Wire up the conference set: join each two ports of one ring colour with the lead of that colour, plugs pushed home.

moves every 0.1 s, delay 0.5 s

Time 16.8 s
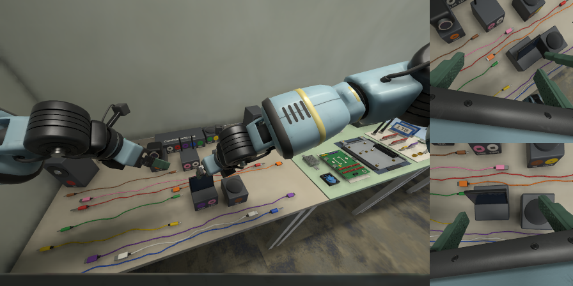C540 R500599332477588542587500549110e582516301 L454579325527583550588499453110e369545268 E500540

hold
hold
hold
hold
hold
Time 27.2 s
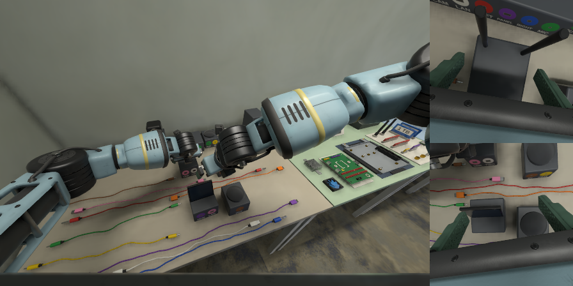C540 R500599332476588542587500549110e582516302 L464635374481585549594500535110e415571302 E500540

L500500500500500500460
L500500500500500500460
L500500500500500500460
Le499497502
L500500500
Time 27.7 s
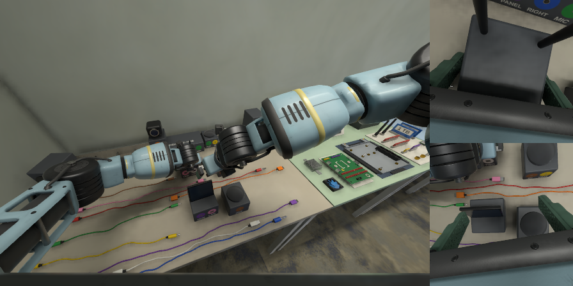C540 R500599333476588542587500549110e582516302 L464643374481585549593500536110e417575301 E500540

L500500500500500500460
L500499500500500500460
L500499500500500500490
L500499500500500500490
L500499500500500500490
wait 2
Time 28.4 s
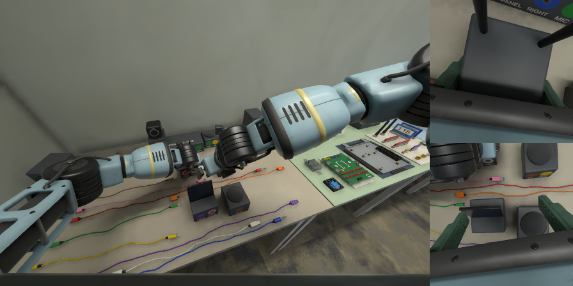C540 R500599332476588542587500549110e582516302 L464643374481585549593500536090e417574301 E500540

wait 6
L500490500
L500482500
L501476501
L500476499
L500477500
L500481500
L501490499
L500495500
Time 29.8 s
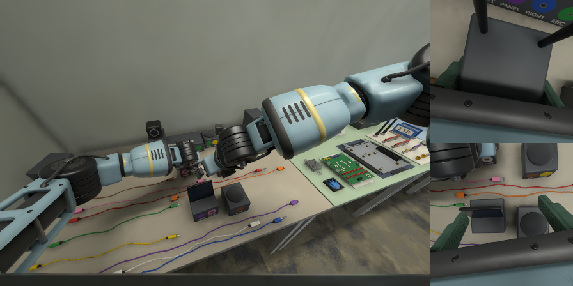C540 R500599332476588542587500549110e582516302 L464638374481585549594500535090e416572301 E500540

hold
hold
hold
hold
L500499499
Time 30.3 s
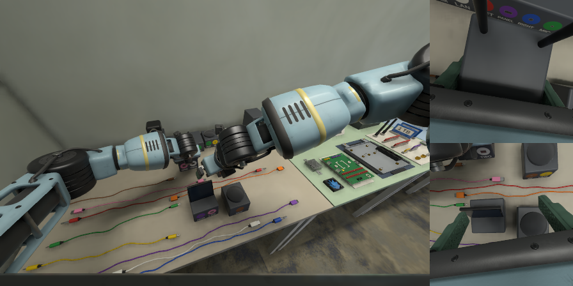C540 R500599332476588542587500549110e582516302 L464630374481585549593500536090e414568302 E500540

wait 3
B499500504
B497500517
B493499535
B490499551
B489499560
B488499563
B489499560
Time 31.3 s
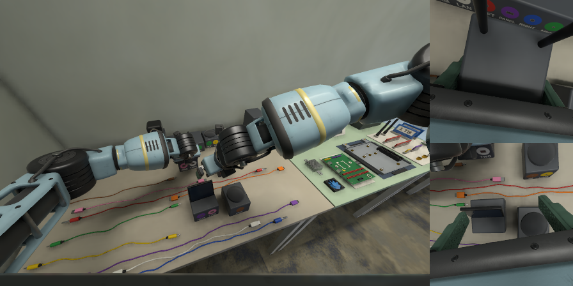C540 R500599332476588542587500549110e582516301 L464630374481585549593500536090e415569303 E500540

B491499551
B493499536
B496499518
hold
hold
